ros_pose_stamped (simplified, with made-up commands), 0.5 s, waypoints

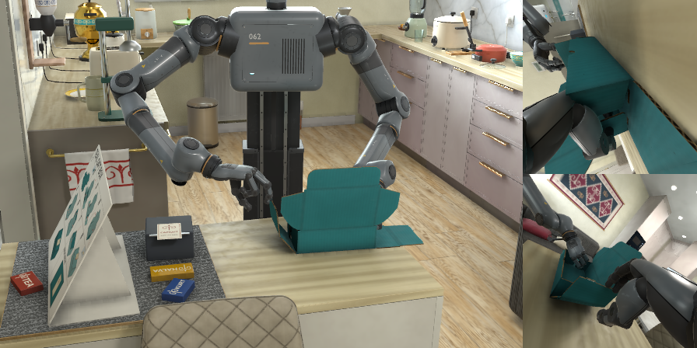R 525 -72 1006, 16 46 -87, 29 83 48, 44, tips 17 17 124, 26 77 125, 6 77 125, -13 40 67. L 531 224 915, 87 19 -45, -21 98 1, 0, tips 14 -31 109, 24 -46 106, 6 -45 63, -14 -43 56. Base. Camera 2189 -117 1686, -94 3 -34, 3 100 0
right_pose: {position: {x: 0.5252, y: -0.0717, z: 1.0062}, orientation: {x: 0.161, y: 0.955, z: 0.247, w: 0.041}}
right_gripper: {position: 0.0438}
right_thumb: {thumb_x: 0.0166, thumb_y: 0.0167, thumb_z: 0.1237}
right_index: {index_x: 0.0263, index_y: 0.0772, index_z: 0.1249}
right_middle: {middle_x: 0.0056, middle_y: 0.0769, middle_z: 0.1246}
right_ring: {ring_x: -0.0131, ring_y: 0.0398, ring_z: 0.0670}
left_pose: {position: {x: 0.5311, y: 0.2238, z: 0.9148}, orientation: {x: -0.089, y: 0.847, z: 0.058, w: 0.521}}
left_gripper: {position: 0.0000}
left_thumb: {thumb_x: 0.0137, thumb_y: -0.0308, thumb_z: 0.1092}
left_index: {index_x: 0.0239, index_y: -0.0460, index_z: 0.1061}
left_middle: {middle_x: 0.0056, middle_y: -0.0449, middle_z: 0.0634}
left_ring: {ring_x: -0.0136, ring_y: -0.0431, ring_z: 0.0565}
base: {forward: 0.0000, left: 0.0000, turn_left: 0.000}

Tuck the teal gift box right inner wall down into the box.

right_pose: {position: {x: 0.5099, y: -0.0844, z: 0.9775}, orientation: {x: 0.196, y: 0.967, z: 0.163, w: 0.030}}
right_gripper: {position: 0.0449}
right_thumb: {thumb_x: 0.0165, thumb_y: 0.0168, thumb_z: 0.1237}
right_index: {index_x: 0.0262, index_y: 0.0784, index_z: 0.1249}
right_middle: {middle_x: 0.0056, middle_y: 0.0770, middle_z: 0.1246}
right_ring: {ring_x: -0.0131, ring_y: 0.0394, ring_z: 0.0667}
left_pose: {position: {x: 0.5325, y: 0.2219, z: 0.9082}, orientation: {x: -0.078, y: 0.847, z: 0.062, w: 0.523}}
left_thumb: {thumb_x: 0.0217, thumb_y: -0.0578, thumb_z: 0.0922}
left_index: {index_x: 0.0229, index_y: -0.0305, index_z: 0.0920}
left_middle: {middle_x: 0.0056, middle_y: -0.0449, middle_z: 0.0640}
left_ring: {ring_x: -0.0135, ring_y: -0.0429, ring_z: 0.0563}
base: {forward: 0.0000, left: 0.0000, turn_left: 0.001}
